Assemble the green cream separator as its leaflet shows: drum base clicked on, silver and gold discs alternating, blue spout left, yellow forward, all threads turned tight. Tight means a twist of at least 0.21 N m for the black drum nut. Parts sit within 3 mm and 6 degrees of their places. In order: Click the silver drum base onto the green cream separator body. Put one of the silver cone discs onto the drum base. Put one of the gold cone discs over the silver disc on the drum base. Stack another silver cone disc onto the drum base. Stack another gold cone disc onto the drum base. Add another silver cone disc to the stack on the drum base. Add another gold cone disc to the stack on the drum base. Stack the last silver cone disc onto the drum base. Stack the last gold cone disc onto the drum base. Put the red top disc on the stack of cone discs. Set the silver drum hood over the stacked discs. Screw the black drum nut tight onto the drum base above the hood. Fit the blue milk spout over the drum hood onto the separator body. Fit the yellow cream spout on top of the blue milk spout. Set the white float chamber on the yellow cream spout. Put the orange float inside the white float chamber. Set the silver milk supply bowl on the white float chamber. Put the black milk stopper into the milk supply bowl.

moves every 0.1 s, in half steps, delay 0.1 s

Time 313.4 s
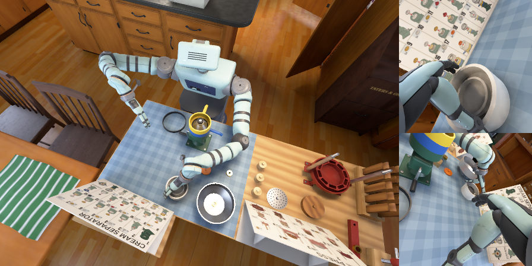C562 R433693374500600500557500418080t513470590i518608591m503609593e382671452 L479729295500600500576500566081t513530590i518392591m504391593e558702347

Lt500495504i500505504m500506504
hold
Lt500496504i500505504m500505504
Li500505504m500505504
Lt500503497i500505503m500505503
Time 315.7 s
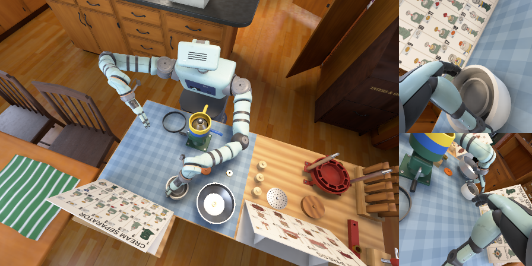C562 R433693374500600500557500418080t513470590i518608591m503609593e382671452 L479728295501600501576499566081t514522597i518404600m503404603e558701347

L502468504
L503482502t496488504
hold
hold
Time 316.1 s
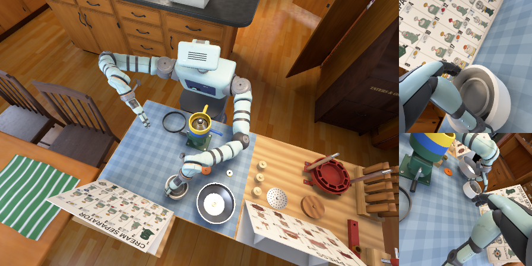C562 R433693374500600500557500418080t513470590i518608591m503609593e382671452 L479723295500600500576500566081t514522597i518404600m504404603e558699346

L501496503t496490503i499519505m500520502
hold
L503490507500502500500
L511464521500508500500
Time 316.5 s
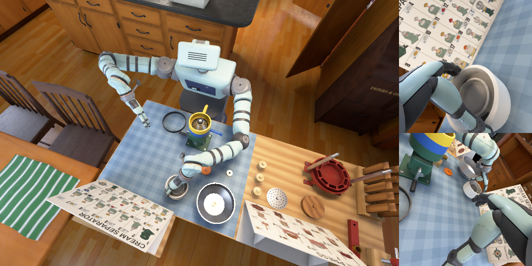C562 R433693374500600500557500418080t513470590i518608591m503609593e382671452 L479723295500600500575500566081t513522597i518404600m504404603e558699346

L516434538500514500500
L523420554500518500500t496491503i500520505m500521503
L528416565500522500500
L529414570502522501500
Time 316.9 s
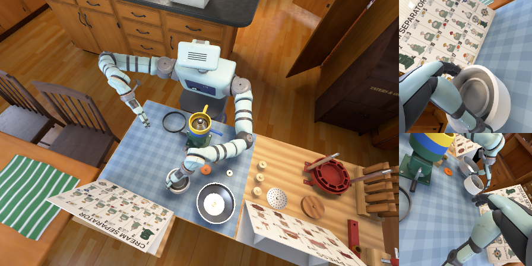C562 R433693374500600500557500418080t513470590i518608591m503609593e382671452 L481712302500600500581500558081t513522597i518404600m504404603e562695346

L529414570503522499500
L528414569503522499500
L528414569501522498500
L528414569501522498500
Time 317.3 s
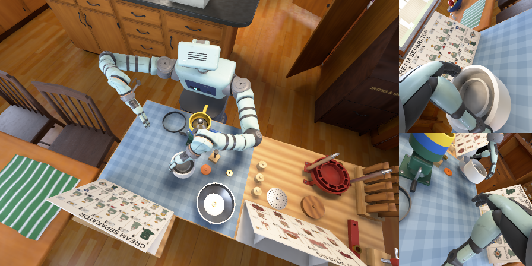C562 R433693374500600500557500418080t513470590i518608591m503609593e382671452 L487694317500600500590500544081t513522597i518404600m504404603e570686345

L529414570503522499500
L528414572503522499500t497490503i500520505m500522502
L530418573503522499500
L533432582503522499500e512466507
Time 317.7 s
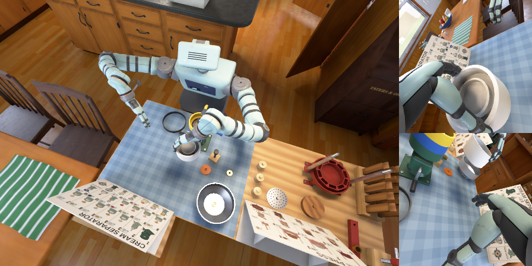C562 R433693374500600500557500418080t513470590i518608591m503609593e382671452 L493677332501600501596499529081t513522597i518404600m504404603e574675347

Re501498498 L535448591503522499500e522474509
L539466595501522498500e527480510
L540476598500522500500e533484511
L535494591503520499500e528494508
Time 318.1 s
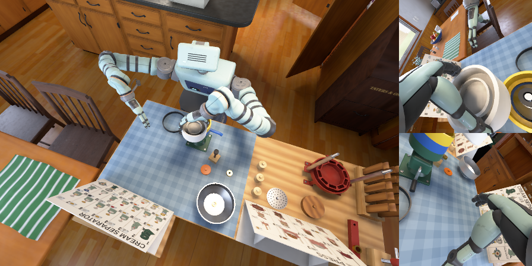C562 R433693374500600500557500418080t513470590i518608591m503609593e382670452 L500666351502600501599498513081t513522597i519404600m504404603e579667349

L530506573503516499500e523504505
L519518545503510499500e516514501
L510524522i499521506m500522503
L505516510
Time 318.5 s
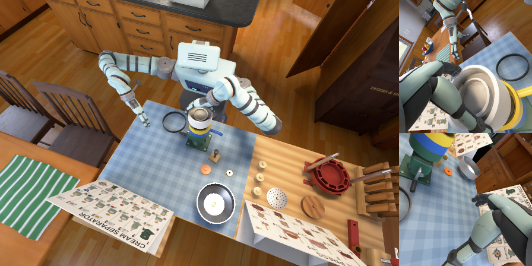C562 R433693374500600500557500418080t513470590i518608591m503609593e382670452 L506667366502600501600498502081t513522597i519404600m504404603e585667351

hold
L501498503
hold
hold
L502502501
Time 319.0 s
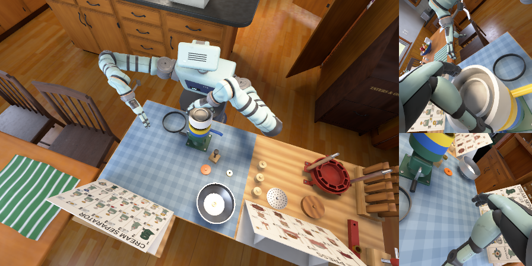C562 R433693374500600500557500418080t513470590i518608591m503609593e382670452 L506670367502600502600498501081t514522597i518404600m504404604e586669351

L500506500
L502504501
L501504503
L501510503
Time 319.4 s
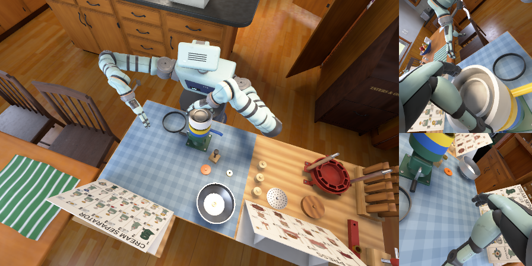C562 R433693374500600500557500418080t513470590i518608591m503609593e382670452 L506671367502600502600498501081t514522597i518404600m504404604e586670350

L502514501i500523505
L503512502
L503508502
L502506501
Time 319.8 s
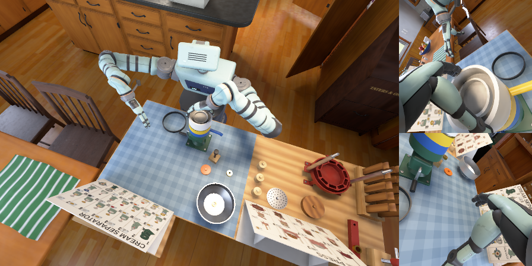C562 R433693374500600500557500418080t513470590i518608591m503609593e382670452 L506675367502600502600498501081t514522597i518404600m504405604e587672350

L502504501
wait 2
L502500501
hold
Lt498492504i500517505m500516503
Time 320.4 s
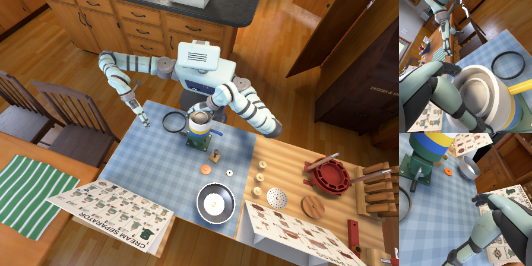C562 R433693374500600500557500418080t513470590i518608591m503609593e382670452 L506676367502600502600498501081t514523597i519404600m504405604e587673350

L502498501t499497501i500506502m500505501
L501496503t500500499i500499500m500499500
L502494504t498500499i500498499m500498499
L503488502t498502498i500499499m500499499
L502482501t500503498i500499499m500499499
L501478503t501506495i500495496m500494495
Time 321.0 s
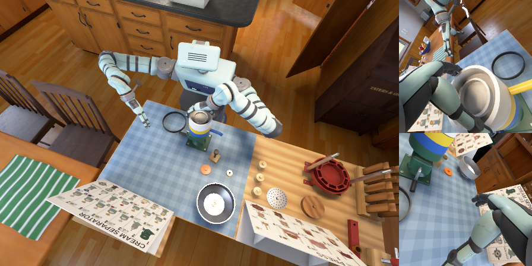C562 R433693374500600500557500418080t513470590i518608591m503609593e382670452 L507674367502600502600498501081t513524596i519402598m504402602e587672350

L502470504t501507494i499490493m500488490
L502466501t500504496i499492494m499490491
L502478501
Lt499499500m499499498
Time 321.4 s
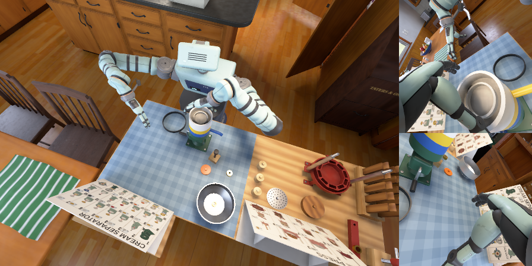C562 R433693374500600500557500418080t513470590i518608591m503609593e382670452 L506669367502600502600498501081t514531590i518393592m504391594e586668351

hold
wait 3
L501498503
hold
hold
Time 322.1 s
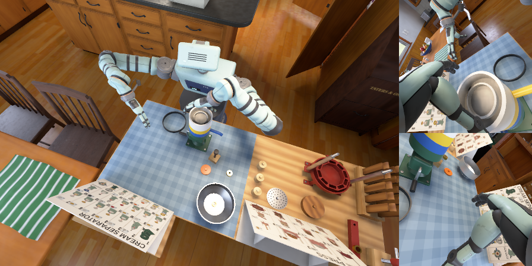C562 R433693374500600500557500418080t513470590i518608591m503609593e382670452 L506669367502600502600498501081t513530590i518392591m503391593e586667351

hold
Le502498501
Le519480512
Re499502497 Le529466521
Le531460526
